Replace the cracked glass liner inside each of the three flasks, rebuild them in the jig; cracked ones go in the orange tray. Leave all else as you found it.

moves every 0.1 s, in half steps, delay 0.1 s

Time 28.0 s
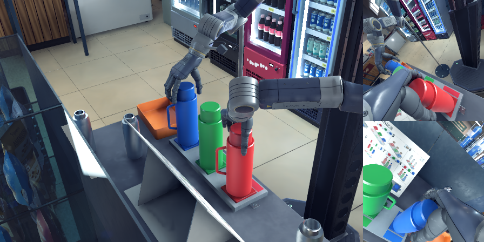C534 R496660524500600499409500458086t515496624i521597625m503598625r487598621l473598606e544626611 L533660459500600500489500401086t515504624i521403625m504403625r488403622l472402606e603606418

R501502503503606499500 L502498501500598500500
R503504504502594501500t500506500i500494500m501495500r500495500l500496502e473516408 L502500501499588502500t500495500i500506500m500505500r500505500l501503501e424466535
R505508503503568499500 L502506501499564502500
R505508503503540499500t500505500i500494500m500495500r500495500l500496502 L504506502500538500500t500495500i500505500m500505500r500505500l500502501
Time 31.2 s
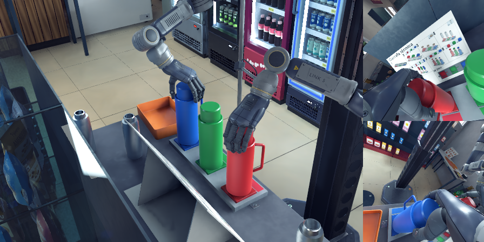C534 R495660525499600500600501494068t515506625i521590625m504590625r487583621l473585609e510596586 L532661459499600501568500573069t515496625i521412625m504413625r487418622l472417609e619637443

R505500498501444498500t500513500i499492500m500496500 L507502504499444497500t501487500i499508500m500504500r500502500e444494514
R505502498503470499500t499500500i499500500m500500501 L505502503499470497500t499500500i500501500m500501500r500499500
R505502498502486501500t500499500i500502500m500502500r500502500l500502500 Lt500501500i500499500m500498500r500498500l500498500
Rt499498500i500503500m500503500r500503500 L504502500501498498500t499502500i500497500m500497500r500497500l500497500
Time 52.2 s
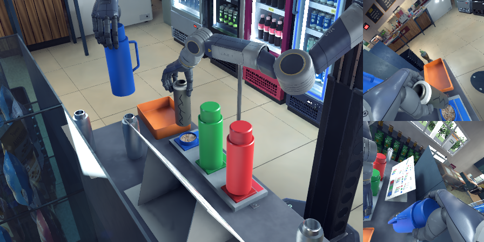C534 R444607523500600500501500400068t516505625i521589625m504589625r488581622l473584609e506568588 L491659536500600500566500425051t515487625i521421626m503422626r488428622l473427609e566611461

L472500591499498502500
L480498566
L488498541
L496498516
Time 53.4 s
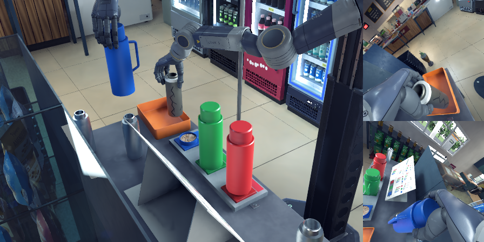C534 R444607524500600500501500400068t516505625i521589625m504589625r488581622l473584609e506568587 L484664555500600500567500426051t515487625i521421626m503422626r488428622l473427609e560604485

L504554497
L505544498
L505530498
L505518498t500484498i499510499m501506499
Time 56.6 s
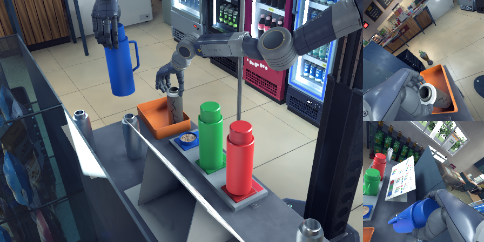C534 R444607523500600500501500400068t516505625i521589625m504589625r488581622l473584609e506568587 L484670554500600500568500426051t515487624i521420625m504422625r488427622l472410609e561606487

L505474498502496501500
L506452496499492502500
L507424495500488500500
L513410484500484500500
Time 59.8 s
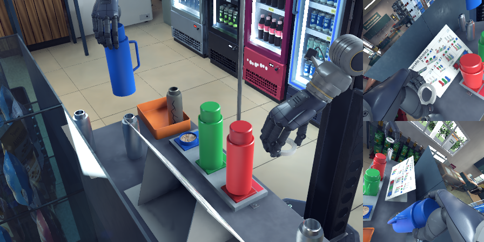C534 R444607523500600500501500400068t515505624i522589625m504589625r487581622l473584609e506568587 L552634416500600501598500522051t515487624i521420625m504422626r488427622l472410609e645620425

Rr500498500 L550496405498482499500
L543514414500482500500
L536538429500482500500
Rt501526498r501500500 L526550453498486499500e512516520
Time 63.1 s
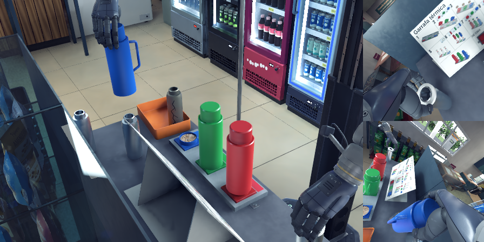C534 R444607523500600500501500400068t516505624i522589625m504589625r487581622l473584609e506568587 L563670392500600500591500541050t515487624i521421625m505423625r488427622l472415609e652632442

L502512501500498500500t500495500i500503500m500502500
Lt500501500i500499500m500499500r500499500l500499500
Lt500502500i500498500m500498500r500497500l500497500
L502504501t500503500i500497500m500497500r500496500
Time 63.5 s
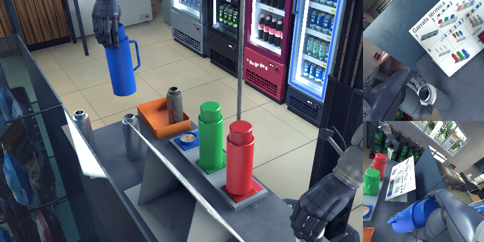C534 R444607523500600500501500400068t516505624i522589625m504589625r487581622l473584609e506568587 L563672392500600500591500542053t514488624i521420625m504421625r488427622l472415609e652633443

L502512501t500504500i500496500m500496500r500495500l500496500
L504522502t501495500i500504500m500504500r500505500l500504500
L504524502i500505500r500505500
L502522501r500505500l500504500
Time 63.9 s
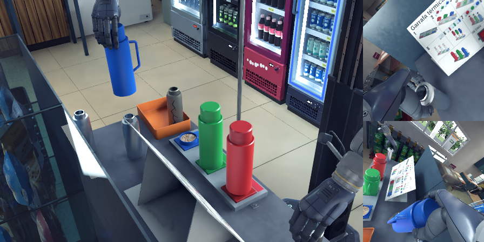C534 R444607523500600500501500400068t516505624i522589625m504589625r487581622l473584609e506568587 L563676392500600500591500542054t515489625i521419625m504421625r488426622l472415610e651634444

L502514501t500498500i500501500m499500500r500498500l500505500
L502508501t500490499i500504499m500502499l500507500
Lt500482498i500508499m500504499
Lt501478497i500510499m500506499
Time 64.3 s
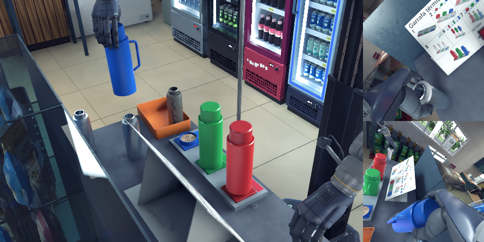C534 R444607523500600500501500400068t516505624i522589625m504589625r487581622l473584609e506568587 L563678392500600500591500542053t515488624i521421625m504421625r488426622l472422609e651634445

hold
Lt501479497i499511499m500508499r500501500l500501500
Li499512499
hold
L502498501
L504484502500502500500
Rm502491499 L502466501500506500500
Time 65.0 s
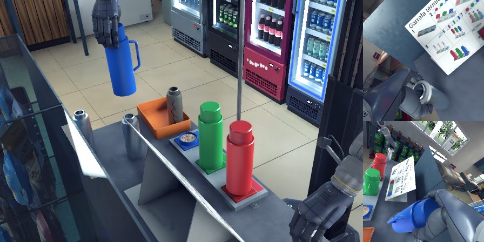C534 R444607523500600500501500400068t516505624i522589625m504589625r487581622l473584609e506568587 L563678392500600500591500542051t515487624i521421626m504421625r488426622l472424609e651634445

L500436500500510500500e508472462
L499410502500514500500e509462446
L495398502500516500500e503456441
L486394502500518500500e493452438
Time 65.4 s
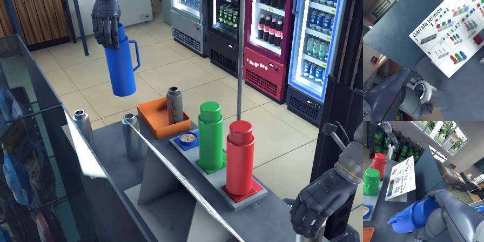C534 R444607523500600500501500400068t516505624i522589625m505589625r487581622l473584609e506568587 L563665392500600500594500535051t515487624i521421626m504421626r488427622l472424609e653629439

L471396503500518500500e478446433
L455406504500518500500e465446433
L433436513502518501500e447454440
L414466524502518501500e434466453
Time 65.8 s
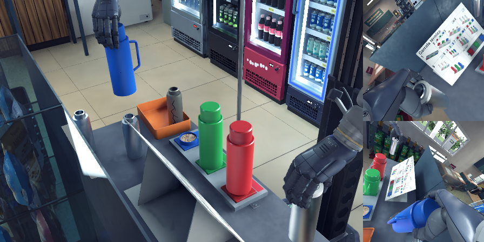C534 R444607523500600500501500400068t516505624i522589625m505589625r487581622l473584609e506568587 L556643392500600500598500522051t515487624i521421626m504421626r488427622l472424609e649618425

L414484546500518500500e435480469
L423492569499518502500e441490484
L433494583499518502500e446494491
L440494588499518502500e445494493
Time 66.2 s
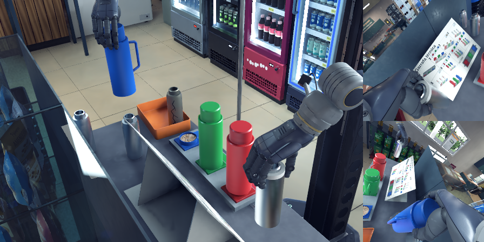C534 R444607523500600500501500400068t516505624i522589625m505589625r487581622l473584609e506568587 L537639401500600501600500508051t515487624i521421626m504421626r488427622l472424609e635613417

L443494590499518502500e445496494
L445494591500518500500e441494497
L449494593500516500500e439492501
L450496594500516500500e437492504
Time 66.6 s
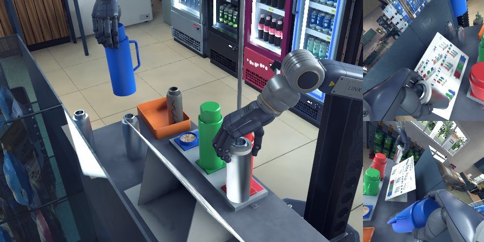C534 R444607523500600500501500400068t516505624i522589625m505589625r487581622l473584609e506568587 L524638421500600500600500494051t515487624i521421626m504421626r488427622l472424609e623612416

L452496595500518500500e434492507
L452494595499518502500t500479497m501508498e433490509
L452492595499518502500e431488512
L454492596502518501500e430486518
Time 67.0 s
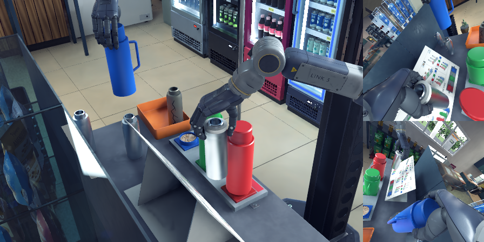C534 R444607523500600500501500400068t516505624i522589625m505589625r487581622l473584609e506568587 L512637442500600500598500480051t515487624i521421626m504421626r488427622l472424609e609610417

L456494596502518501500e430486523
Rt502526498m500491499 L458494596500518500500e430486527
L458494596499518502500e429486534
L459494598501518503500e429482538
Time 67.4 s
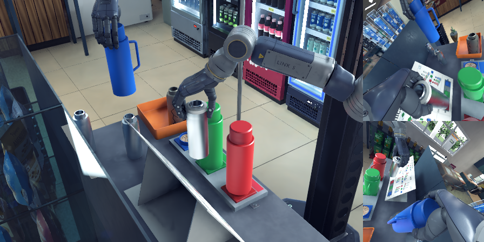C534 R444607523500600500501500400068t516505624i522589625m505589625r487581622l473584609e506568588 L502636463501600500594499467051t514486624i521421626m504420625r488427622l472424609e594607422

L461494599502518501500e432482542
L466494599500518500500e433482549
L468492598499518502500e437482553
L472494600501516503500e443482556
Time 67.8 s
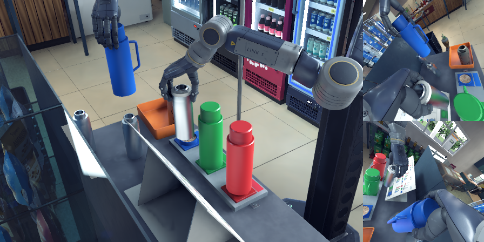C534 R444607523500600500501500400068t516505624i522589625m505589625r487581622l473584609e506568588 L492636485501600500589499454051t514486624i521421626m504420625r488427622l472424609e579603432

L482494603502516501500e448484559
L495496603500518500500e457488559
L519506595499518502500e473500545
L540524585501518503500e489514530
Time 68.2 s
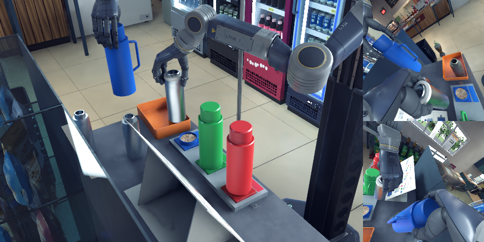C534 R444607524500600500501500400068t516505624i522589625m505589625r487581622l473584609e506568588 L487635509501600500582499442051t514486624i521421626m504420625r488427622l472424609e567599444

L541554561502518501500
L530580538500518500500
L519594521500516500500
L511588510502516501500t502480497
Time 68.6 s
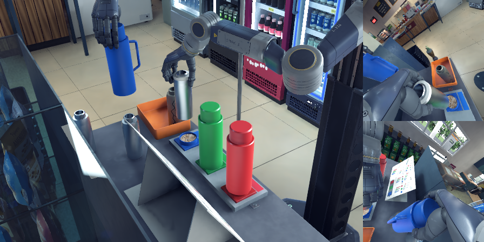C534 R444607524500600500501500400068t516505624i522589625m505589625r487581622l473584609e506568588 L494647523500600499573500432051t514486624i521421626m504420625r488427622l472424609e567605450

L507568504502512501500e510524512
L504542500499506502500e504510506
L504518500
L504504500500502500500
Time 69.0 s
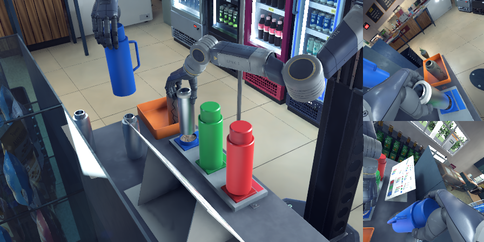C534 R444607523500600500501500400068t516505624i522589625m505589625r487581622l473584609e506568587 L495662525500600500567500425051t514487624i521421626m504420625r488427622l472424609e570611453

hold
hold
hold
hold
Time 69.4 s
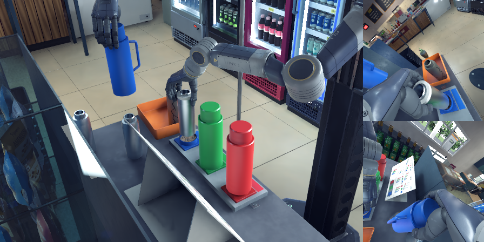C534 R444607524500600500501500400068t516505624i522589625m505589625r487581622l473584609e506568587 L495663525500600500566500425051t514487624i521421626m504421625r488427622l472424609e570611453

L505496498
L506496496
hold
hold
hold
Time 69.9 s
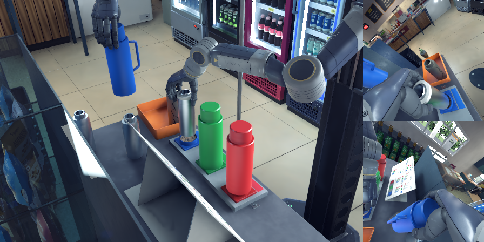C534 R444607524500600500501500400068t516505624i522589625m505589625r487581622l473584609e506568587 L495663524500600500566500425051t514487624i521421626m504421625r488427622l472424609e570611453

L504506502
L502516505
L503520504
L504516500
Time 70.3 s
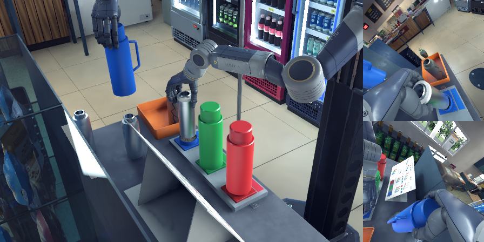C534 R444607524500600500501500400068t516505624i522589625m505589625r487581622l473584609e506568587 L495666525500600500566500425051t514487624i521421626m504421625r488427622l472424609e570612453

L504514500
L504512500
L504506497
L504500497
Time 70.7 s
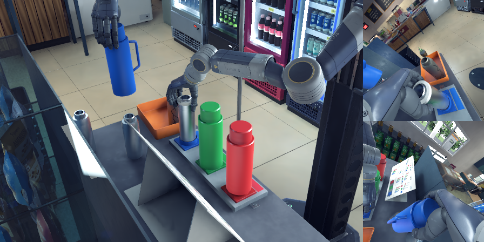C534 R444607524500600500501500400068t516505624i522589625m505589625r487581622l473584609e506568587 L495669525500600500566500425051t514487624i521421626m504421625r488427622l472424609e570614455

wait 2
Rt502524499i499485500m500492499 L503502499t501489499i499506499m500504499
Rt502523499i499486500 L503500499500498500500t500499500i500501500m500501500
Rt501522499i499487500m500493499 L504500500t500501500i500498500m500498500r500498500l500498500
Rt500521499 L504498500t500502500i500497500m500497500r500497500l500497500
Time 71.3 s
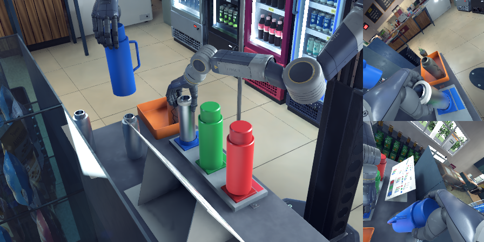C534 R444607524500600500501500400068t517505625i522589625m504589625r487581622l473584609e506568587 L495669525500600500566500425052t514488625i521420625m504420625r488427622l472424609e571614455

Rt500520499 L504480500500494500500t500503500i500496500m500496500r500495500l500495500
Ri499487500 L503458499500488500500t500501500i500499500m500499500r500498500l500498500
L504430496500480500500t500508500i500492500m500492500r500486500l500487499e491474482
L509408491500474500500t501515500i500484500m500484500r500480500l500483497e489468477
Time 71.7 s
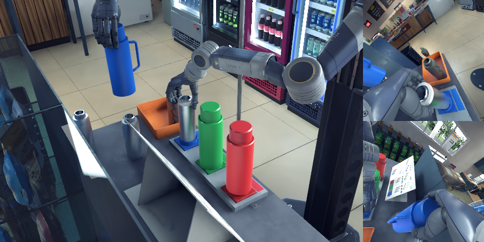C534 R444607524500600500501500400069t517505625i522589625m504589625r487581622l473584609e506568587 L495665525500600500570500428059t514490625i521417626m504417625r488422622l472420609e570613454

L516402477500472500500i500486500m500486500r500481499e497470470
L527408460500470500500l500492497e506476461
L541434433500468500500t500502500e526492448
R507498499 L552464414500468500500r500499500l500498499e548510441
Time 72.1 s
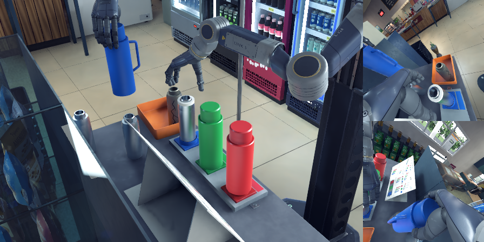C534 R444607524500600500501500400069t517505625i522589625m504589625r487581622l473584609e506568587 L498645520500600500583500445088t515505625i521402626m504402625r488402621l472403606e570607446

R521496499500494500500t500519499i499488500 L557482405500470500500e559518440
R537498498500488500500 L559490405501470498500e566522446
R556498499499480502500 L559494405499470497500e569522452
R572498503500472500500 L557492405498470499500e571518457
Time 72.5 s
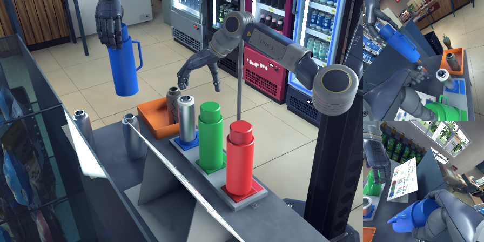C534 R447607523500600500505500400069t517505625i522589625m504589625r487581622l473584609e507569590 L509639500499600501594501467088t515505625i521402626m504402625r487401621l472402606e583610433

R581500503500468500500t499519499 L559492406499468497500e575518462
R587500501500466500500 L559494405501468498500e579516468
R587500501500466500500 L558494404501470498500e581516474
R586500499500466500500 L557500405499470497500e581518482
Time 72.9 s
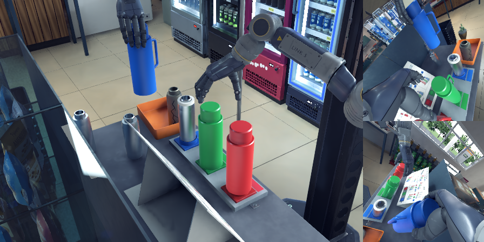C534 R464608524500600500528500404069t516505625i521589625m504589625r487581622l473584609e509571599 L521637479499600500600501491088t515505625i521402626m504402625r487401621l472402606e600615424

R588500499501466498500 L549528417498470499500e581526496
R587500501501466498500e506506514 L541558433500470500500t500497500i500503500m500504500r500505500l500504502e581536512
R580500502500466500500e505506512 L524578461501470498500t500496500i500504500m500505500e546522512
R572500503500470500500e504508506 L511586488498472499500m500505500r500505500l500505502e535544538
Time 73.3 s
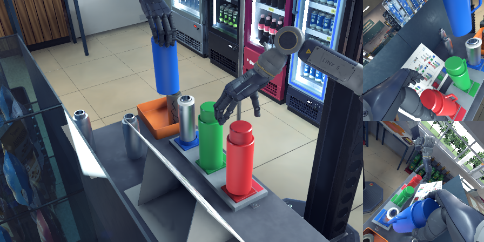C534 R483608524500600500552500415069t516505625i521589625m504589625r487581622l473584609e511574604 L532643461499600501599501514087t515504625i521403626m504403625r488402621l472403606e619621423

R555502503501478498500e500506500 L503572499498480499500t500497500i500503500m500505500r500505500l500504502
R537500503499486497500e500500500 L501548503500488500500t500497500i500504500m500505500r500506500l500504501
R520498501498492499500e500500500 L502522501m500505500r500505500l500507501
R507498499500498500500e499502497 L504506502500498500500t500497500i500503500m500501500r500505500l500504500
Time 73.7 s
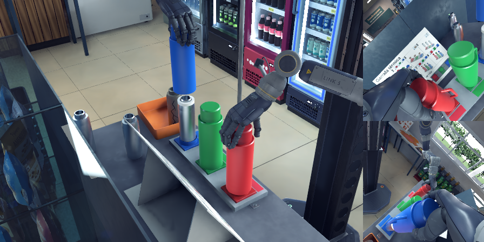C534 R495609524500600500567500426069t516505625i521589625m504589625r487581622l473584609e512575606 L533659459500600500595500530076t515500625i521408626m504409625r488409621l472410609e625629430

Li500504500m500499500r500505500l500501499
Lt500497500i500499500r500505500l500497498
Lt500498500i500501500m500502500r500501500l499495498
Lt500491500i500505500m500504499l499495498
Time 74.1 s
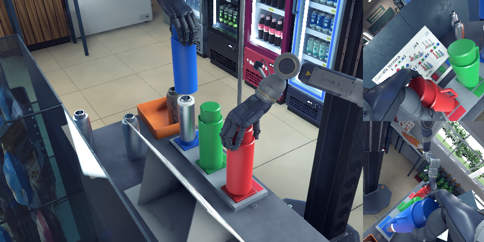C534 R496609524500600500568500426069t516505625i521589625m504589625r487581622l473584609e512575606 L533660459500600500595500531073t515498625i521409626m504409625r488416621l474418611e625629431

Lt501485500i500510500m500507499
R501498503 Lt501485500
Lt501484500i500511500m501507500r500501500l499498499
Lr500502500l499499499
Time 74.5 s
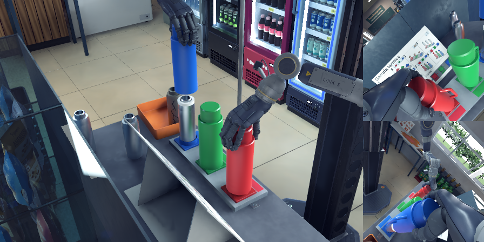C534 R495609524500600500568500426069t516505625i521589625m504589625r487581622l473584609e512575606 L533660459500600500595500531070t515495625i521410625m504411625r488415621l473416611e625629431

Ll499499498
hold
R502502501500498500500
R502508501500494500500
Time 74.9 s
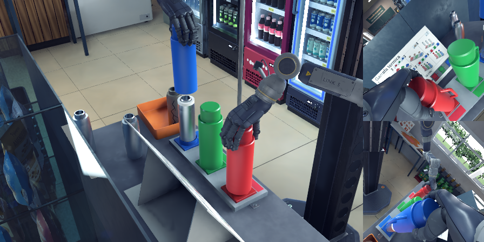C534 R495609524500600500568500426069t516505625i521589625m504589625r487581622l473584609e512575606 L533660459500600500595500531070t515495625i521411625m504411625r488417621l473417609e625629431

R502522501500488500500
R501540503500482500500
R501556503500476500500 Lt502483499
R502566501500470500500e493528474
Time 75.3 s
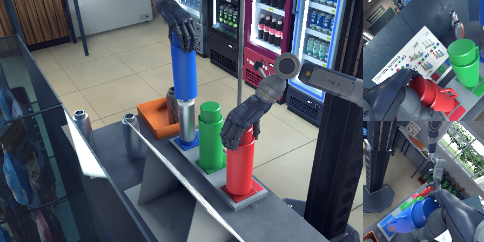C534 R495616525500600500575499434069t516505625i521589625m504589625r487581622l473584609e512578604 L533660459500600500595500531070t515495625i521411625m504411625r488417621l472416609e625629431

R503572499500466500500e491524469
R503576499501466503500e492526467
R503576499501466503500e492528462
R504574502500464500500e493526461
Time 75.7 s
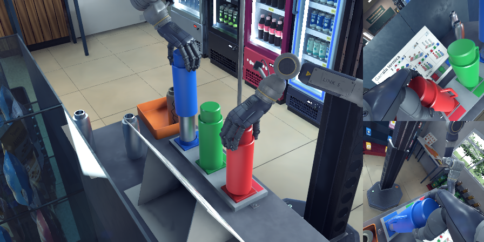C534 R495633525500600500590500455069t516505625i521589625m504589625r487581622l473584609e510584598 L533660459500600500595500530070t515495624i522410625m504411625r488417621l472416609e625629431

R504574502500464500500e494526459
R503574499500466500500e497526458
R503568499500470500500e497522461
R503556499499474502500r501500500e497516465
